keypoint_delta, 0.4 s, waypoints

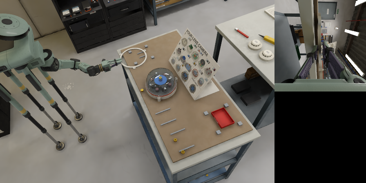R -328 1295 1285, 96 -3 28, -3 -100 -1, 14. Base. Camera 1312, -11 80 59, 99 14 0

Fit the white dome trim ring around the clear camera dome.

R495501499500504499500495499 B500500500
